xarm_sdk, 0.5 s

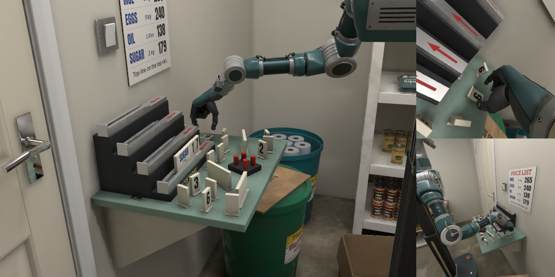R 543 -286 855, 1 -4 -100, 100 -7 1, 29, tips 15 16 125, 15 77 126, 6 43 74, -10 40 66, -22 39 59. Base. Camera 128 951 1331, 29 -88 -37, -95 -30 -4
arm.set_servo_cartesian([543.3, -286.0, 854.7, 179.4, 2.3, 85.9])
arm.set_gripper_position(257)
arm.move_thumb(15.2, 16.1, 124.7)
arm.move_index(15.2, 76.8, 125.7)
arm.move_middle(5.9, 43.4, 73.8)
arm.move_ring(-10.0, 40.2, 65.8)
arm.move_little(-21.5, 39.4, 59.0)
base.move(0.0, 0.0, 0.0)

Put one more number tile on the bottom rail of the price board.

arm.set_servo_cartesian([538.9, -288.3, 848.8, 180.4, -33.2, 84.8])
arm.set_gripper_position(239)
arm.move_thumb(15.2, 17.8, 124.8)
arm.move_index(15.2, 76.1, 125.7)
arm.move_middle(5.9, 43.5, 74.0)
arm.move_ring(-10.0, 40.1, 65.8)
arm.move_little(-20.8, 38.9, 59.1)
base.move(0.1, 0.0, 0.0)
